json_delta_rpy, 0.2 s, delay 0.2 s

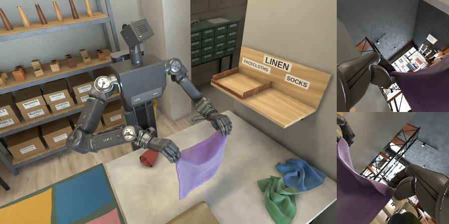R 615 -96 311, 61 35 -71, 62 35 71, 1, tips 13 36 102, 17 49 105, 3 49 104, -11 45 102, -23 47 92. L 615 137 310, 85 -16 -50, -50 9 -86, 1, tips 13 -35 103, 17 -49 105, 4 -50 104, -11 -45 102, -23 -47 91. Base. Camera 1081 -342 907, -73 36 -58, 49 87 -8

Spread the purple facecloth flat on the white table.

{"right": {"grip": 0.00}, "left": {"grip": 0.00}}
